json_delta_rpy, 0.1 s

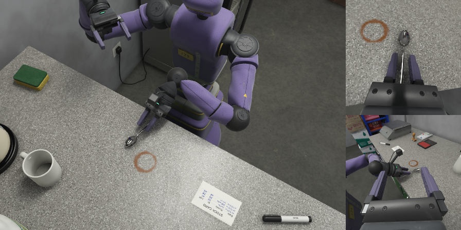R 343 -146 1144, 50 85 -17, 86 -51 1, 68. L 439 9 943, 81 -15 -57, -19 -98 0, 22. Camera 803 267 1786, -45 -21 -87, -50 86 6

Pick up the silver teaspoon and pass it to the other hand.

{"right": {"position": {"x": -0.4, "y": 0.0, "z": 0.2}}, "left": {"position": {"x": 1.5, "y": -0.4, "z": -4.3}, "rotation": {"roll": 0.1, "pitch": 0.2, "yaw": 0.1}}}
